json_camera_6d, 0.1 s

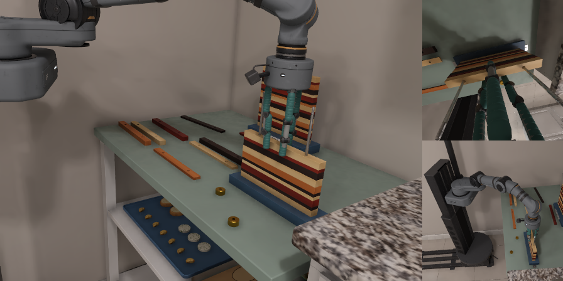R 157 10 865, -6 94 33, 91 19 -38, 44. Base. Camera 442, 5 -94 -34
{"arm": {"position": [0.157, 0.010, 0.865], "rotation": [0.418, -0.282, 0.864, 0.907, 0.190, -0.377], "gripper": 0.044}, "base": [0.000, 0.000, 0.000]}

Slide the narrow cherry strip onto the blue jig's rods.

{"arm": {"position": [0.158, -0.001, 0.861], "rotation": [0.418, -0.281, 0.864, 0.906, 0.191, -0.377], "gripper": 0.044}, "base": [0.000, 0.000, 0.000]}
